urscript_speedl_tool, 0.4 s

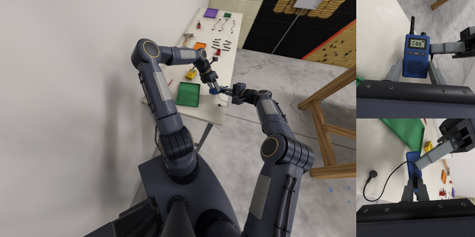R 287 571 523, -50 51 70, -14 -85 52, 9. L 230 576 547, 55 78 -28, 37 -53 -77, 55. Camera 660, 0 87 50, 100 0 0

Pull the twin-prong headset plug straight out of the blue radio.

speedl(in_tool([0.007, 0.001, -0.044, 0.06, -0.09, 0.00]), a=5) # right
rq_move(255) # right
speedl(in_tool([0.001, 0.001, 0.002, 0.00, 0.00, 0.00]), a=5) # left
rq_move(152) # left
